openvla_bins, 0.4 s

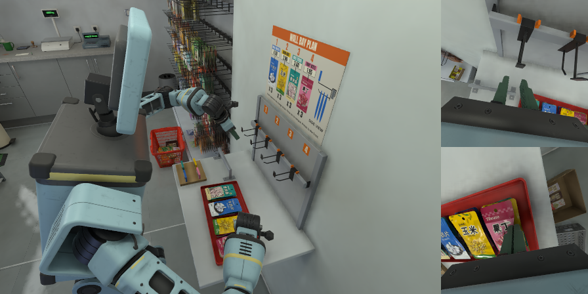R 78 382 895, -4 66 75, 17 74 -65, 1. L 72 -56 1124, 51 58 64, 30 57 -76, 24. Base. Camera 1674, 0 -80 -59

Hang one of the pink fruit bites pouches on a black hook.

128 126 129 128 128 128 1 128 128 128 128 128 128 57 128 128 128
